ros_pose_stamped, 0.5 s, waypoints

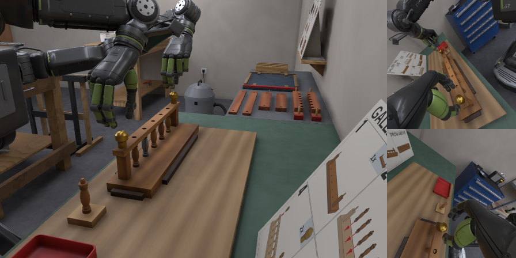R 527 -160 1038, 0 0 -100, -36 -93 0, 40, tips 15 19 124, 24 74 125, 6 74 125, -10 41 66, -21 39 59. L 564 177 1038, 0 0 -100, 12 99 0, 40, tips 15 -20 124, 24 -74 125, 6 -74 125, -10 -40 66, -21 -39 60. Base. Camera 763 -737 1243, -14 92 -36, 99 15 0
right_pose: {position: {x: 0.5269, y: -0.1597, z: 1.0379}, orientation: {x: -0.983, y: 0.182, z: -0.002, w: 0.000}}
right_gripper: {position: 0.0398}
right_thumb: {thumb_x: 0.0149, thumb_y: 0.0194, thumb_z: 0.1243}
right_index: {index_x: 0.0236, index_y: 0.0742, index_z: 0.1252}
right_middle: {middle_x: 0.0061, middle_y: 0.0742, middle_z: 0.1252}
right_ring: {ring_x: -0.0101, ring_y: 0.0405, ring_z: 0.0661}
right_little: {little_x: -0.0214, little_y: 0.0393, little_z: 0.0595}
left_pose: {position: {x: 0.5640, y: 0.1765, z: 1.0379}, orientation: {x: 0.059, y: 0.998, z: -0.002, w: 0.000}}
left_gripper: {position: 0.0397}
left_thumb: {thumb_x: 0.0149, thumb_y: -0.0195, thumb_z: 0.1244}
left_index: {index_x: 0.0236, index_y: -0.0742, index_z: 0.1252}
left_middle: {middle_x: 0.0060, middle_y: -0.0742, middle_z: 0.1251}
left_ring: {ring_x: -0.0098, ring_y: -0.0399, ring_z: 0.0661}
left_little: {little_x: -0.0215, little_y: -0.0389, little_z: 0.0597}
base: {forward: 0.0000, left: 0.0000, turn_left: 0.000}

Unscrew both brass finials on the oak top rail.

right_pose: {position: {x: 0.5291, y: -0.1618, z: 1.0034}, orientation: {x: -0.983, y: 0.181, z: -0.002, w: 0.000}}
right_gripper: {position: 0.0357}
right_thumb: {thumb_x: 0.0145, thumb_y: 0.0212, thumb_z: 0.1249}
right_index: {index_x: 0.0236, index_y: 0.0720, index_z: 0.1259}
right_middle: {middle_x: 0.0061, middle_y: 0.0719, middle_z: 0.1257}
right_ring: {ring_x: -0.0101, ring_y: 0.0403, ring_z: 0.0666}
right_little: {little_x: -0.0215, little_y: 0.0393, little_z: 0.0600}
left_pose: {position: {x: 0.5652, y: 0.1778, z: 1.0023}, orientation: {x: 0.059, y: 0.998, z: -0.002, w: 0.000}}
left_gripper: {position: 0.0360}
left_thumb: {thumb_x: 0.0155, thumb_y: -0.0208, thumb_z: 0.1249}
left_index: {index_x: 0.0236, index_y: -0.0717, index_z: 0.1254}
left_middle: {middle_x: 0.0062, middle_y: -0.0727, middle_z: 0.1256}
left_ring: {ring_x: -0.0098, ring_y: -0.0400, ring_z: 0.0666}
left_little: {little_x: -0.0215, little_y: -0.0389, little_z: 0.0602}
base: {forward: -0.0001, left: -0.0003, turn_left: 0.000}
